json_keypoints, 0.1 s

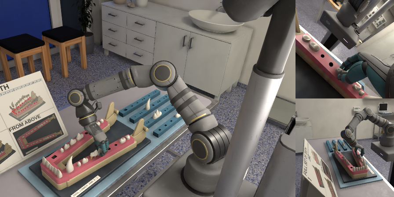R 409 146 897, 0 0 -100, -99 12 0, 12, tips 12 26 105, 20 51 105, 6 51 106. Base. Camera -155 629 1608, 51 -67 -54, -77 -63 7
{"arm": {"points": [408.6, 146.3, 1017.2, 424.4, 144.5, 897.1, 392.6, 148.4, 897.2], "thumb": [12.2, 26.3, 104.6], "index": [19.8, 51.0, 105.5], "middle": [5.8, 50.7, 106.0]}, "base": [0.0, 0.0, 0.000]}

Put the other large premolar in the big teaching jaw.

{"arm": {"points": [408.9, 146.2, 1018.2, 426.0, 144.2, 898.2, 391.6, 148.5, 898.3], "thumb": [12.2, 25.0, 104.3], "index": [19.8, 53.6, 105.5], "middle": [5.7, 51.9, 105.8]}}
